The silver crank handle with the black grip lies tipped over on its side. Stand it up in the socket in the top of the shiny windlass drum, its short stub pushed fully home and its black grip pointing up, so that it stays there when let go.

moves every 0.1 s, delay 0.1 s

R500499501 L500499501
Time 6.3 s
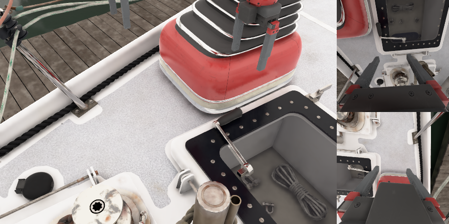C547 R463606437500600500450500587080e498543471 L544607393500600500550500413080e586544416

L499499500
L497502499499502500500
L493506496498506500500e493508500
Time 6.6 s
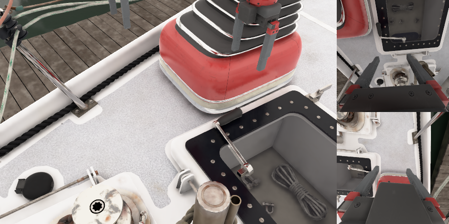C547 R463606437500600500450500587080e498543471 L543607393500600500550500413080e586544416

L488512494496511500500e488514501
L484519491495515500500e483522502
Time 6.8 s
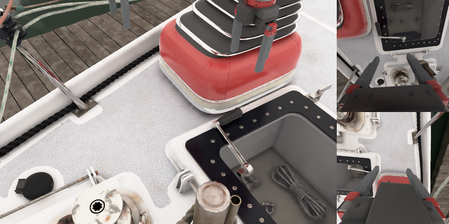C547 R463606437500600500450500587080e498543471 L542608392500600499547499412080e585545415

L480525491493520499500e479527505
L478532491492524497500e475532509
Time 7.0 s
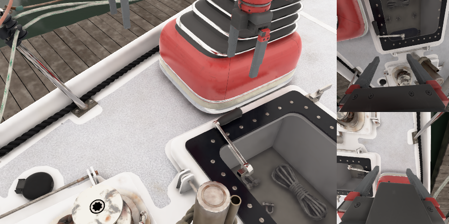C547 R463606437500600500450500587080e498543471 L539612390500600497539497408080e583548416

L478536492490528495500e473535513
L480541494490531493500e472539518
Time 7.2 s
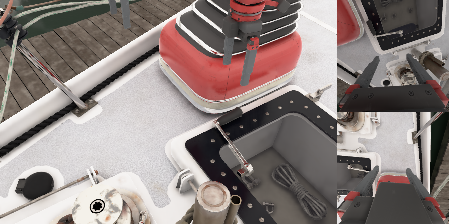C547 R463606437500600500450500587080e498543471 L536617389501600492527492404080e579553417

L486544498489534490500e474541525
L492546501489536487500e477541530
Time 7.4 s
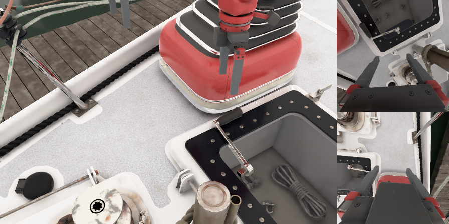C547 R463606437500600500450500587080e498543471 L533624388503599487509487401080e575559419

L502546505489538483500e481541535
L510543507489540479500e487539539
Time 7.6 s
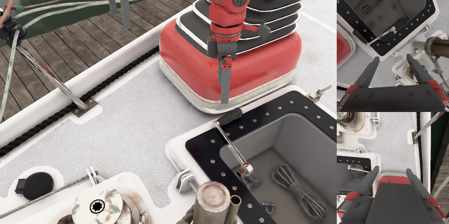C547 R463606437500600500450500587080e498543471 L531631388507598480489481402080e570565423

L518538508489541476500e493536540
L525532508490541474500e500531540
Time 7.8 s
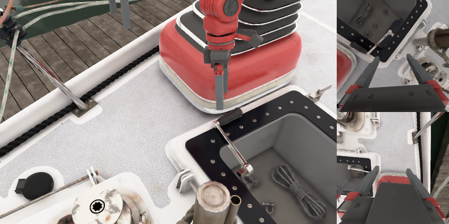C547 R463606437500600500450500587080e498543471 L533639389513595473465479409080e568572429

L531525507491539472500e505527538
L534517504492537472500e510522535
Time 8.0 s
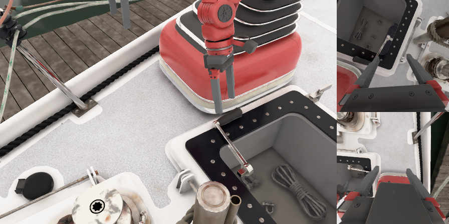C547 R463606437500600500450500587080e498543471 L537644390519591464443480420080e567577435

L533511503492534473500e513518531
L529504500493530475500e514513525
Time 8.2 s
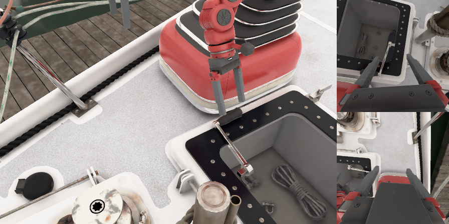C547 R463606437500600500450500587080e498543471 L542647391525586456425488435080e569581441

L525501500494525478500e513510520
L519498498495519482500e510507514
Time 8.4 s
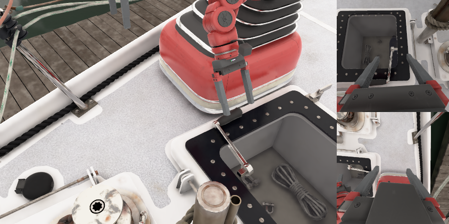C547 R463606437500600500450500587080e498543471 L547648391528581448414496449080e571583446

L513498499497513488500e507505510
L508498500498507493500
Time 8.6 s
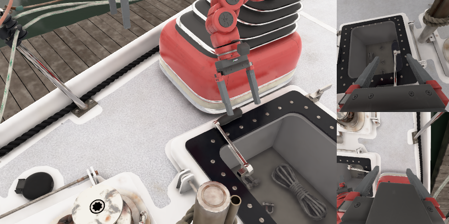C547 R463606437500600500450500587080e498543471 L550648390530576443409504458080e573585448

hold
hold
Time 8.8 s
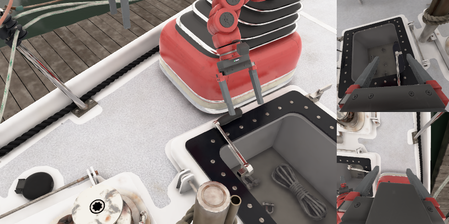C547 R463606437500600500450500587080e498543471 L551648391530575441408507461080e574585450

hold
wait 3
L500498501
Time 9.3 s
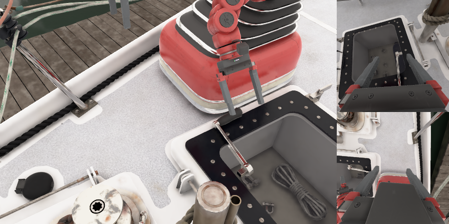C547 R463606437500600500450500587080e498543471 L551648390531574441408507462080e574585450

hold
hold
L500498500
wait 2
L500499500
R501503500e500505500 L500503500e500505500
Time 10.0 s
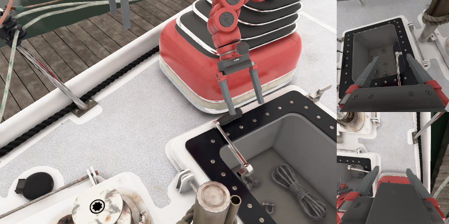C547 R463606437500600500450500587080e498543471 L551648390531574441408507462080e574585450

R501509500e500511500 L500509500e500511500
R500518500e500519500 L500518501e500519500
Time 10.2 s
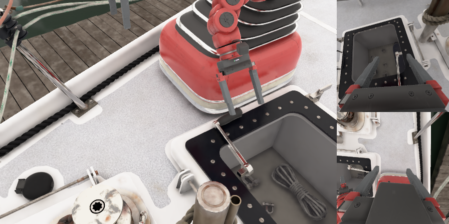C547 R463606437500600500450500587080e498543471 L551648390531574441408507462080e574585450

R500525501e500525501 L500525501e500524500
R500531501e499529501 L500530501e499528500
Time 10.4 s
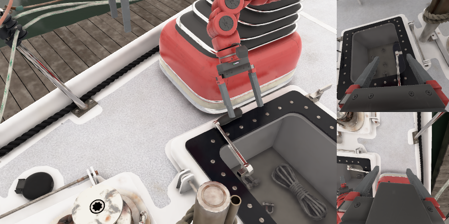C547 R463609437500600500450500587080e498546471 L551651390531574441408507462080e574588450

R500530501e500529501 L500530500e499528500
R500527501e500527501 L500527500e500527500
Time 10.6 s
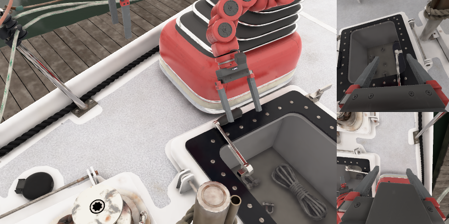C547 R463615437500600500450500587080e498550471 L551657391531574441408507462080e574592450

R500525501e500527500 L500525500e500527500
R500527501e500528500 L500527501e500528500
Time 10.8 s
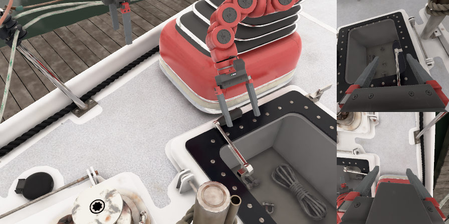C547 R463619437500600500450500587080e498555471 L551661390531574441408507462080e574597450

R501526500e500528500 L500526501e500527500
R501525500e500526500 L500525500e500526500
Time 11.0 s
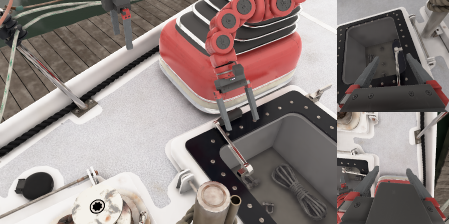C547 R463624437500600500450500587080e498559471 L551666391531574441408507462080e574601450

R500524500e500525500 L500524500e500526500
R500525501e500526500 L500525500e500526500
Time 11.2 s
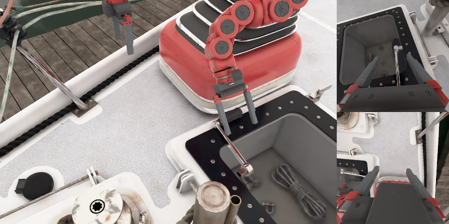C547 R463628437500600500450500587080e498564471 L551670391531574441408507462080e574605450

R500525501e500526500 L500525500e501526500
R500525501e500526500 L500525500e501526500
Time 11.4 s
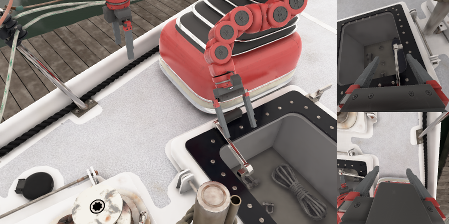C547 R463632437500600500450500587080e498568471 L551674390531574441408507462080e574609450

R500525501e500526500 L500525500e501527500
R500526501e500527500 L500525501e501528500
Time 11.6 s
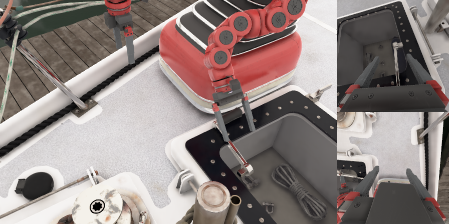C547 R463636437500600500450500587080e498572471 L551678390530574441408507462080e574614450

R500523500e500526499 L500523501e501527500
R500518500e500522499 L500518500e501522500
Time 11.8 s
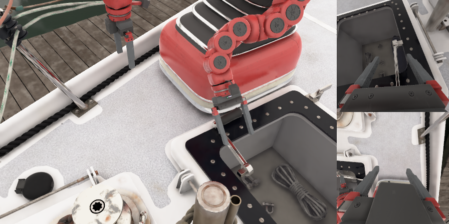C547 R463641437500600500450500587080e498576471 L551682391530574441408507462080e574618450

L500510500e501514500
hold
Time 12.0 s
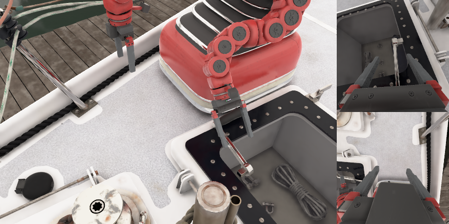C547 R463644437500600500450500587080e498580471 L551686391531574441408507462080e574622450

hold
R500500500
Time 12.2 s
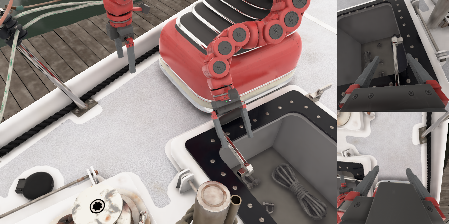C547 R463644437500600500450500587080e498582471 L551686391530574441408507462080e574624450

hold
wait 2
L500507500500500500470
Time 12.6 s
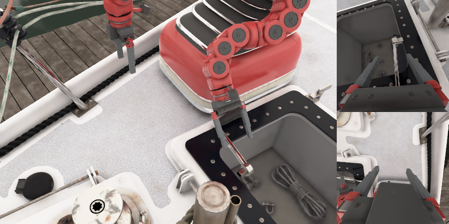C547 R463644437500600500450500587080e498582471 L551686391531574441408507462080e574624450

L500516499500500500460
L499526498
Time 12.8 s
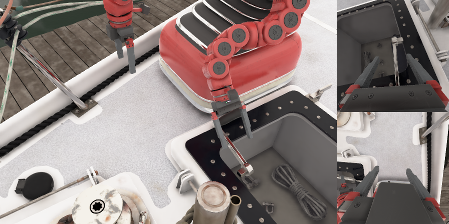C547 R463644437500600500450500587080e498582471 L551687390531574441408507462080e574624450

L499530498500501500460
L499527500500501500466
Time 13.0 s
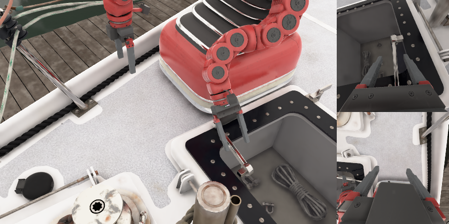C547 R463644437500600500450500587080e498582471 L551692390531574441408507461054e573626449

L500520501
L500511501
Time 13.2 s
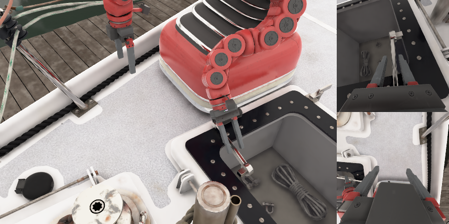C547 R463644437500600500450500587080e498582471 L551696390531574440408508462028e572628449

hold
hold
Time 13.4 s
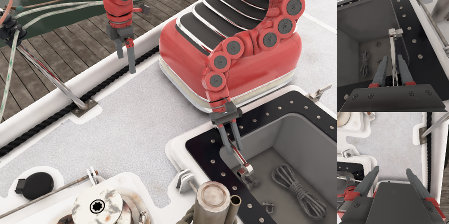C547 R463644437500600500450500587080e498582471 L551698390531574440408508462028e572629450

L500500500500500500472
hold
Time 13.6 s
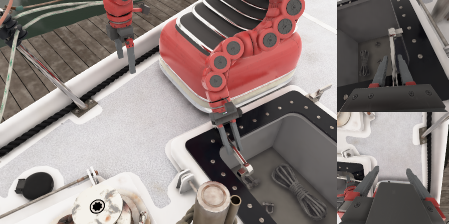C547 R463644437500600500450500587080e498582471 L550698390530574440408507462021e572629450

hold
hold
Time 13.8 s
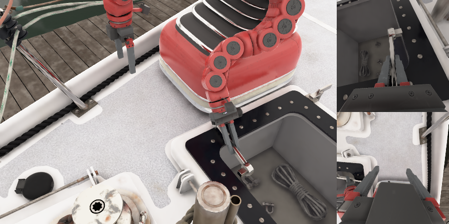C547 R463644437500600500450500587080e498582471 L550698390530574440408507462013e571629450

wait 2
L500490500
L499480499
L496466496499503496500
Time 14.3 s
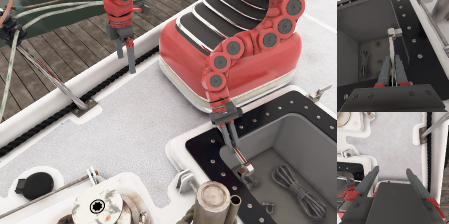C547 R463644437500600500450500587080e498582471 L551698390531574441408508462013e572629450

L493457494498506491500
L491454491497510486500
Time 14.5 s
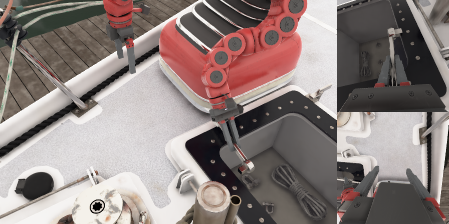C547 R463644437500600500450500587080e498582471 L550692389530574440407509464013e572627449

L487455489497512483500
L485458487497513480500
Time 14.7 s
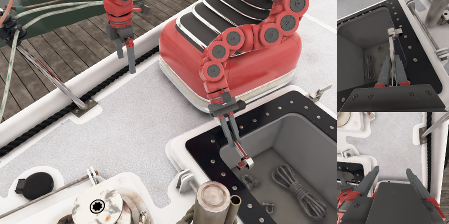C547 R463644437500600500450500587080e498582471 L548685388533571437406515469013e571624447

L482461484496514479500
L479463483496514479500e474491481
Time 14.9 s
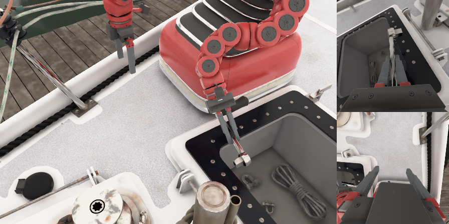C547 R463644437500600500450500587080e498582471 L546679386535566434406525475013e569622443

L477464481496514479500e474496488
L475467481496514480500e473505498
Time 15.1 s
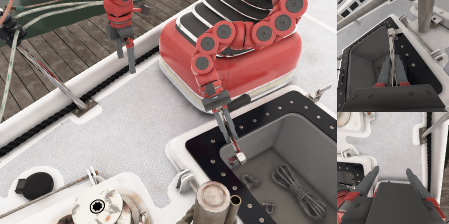C547 R463644437500600500450500587080e498582471 L543674383537560429408535482013e565620440

L474469480496514480500e474509503
L473471480496514480500e475509503
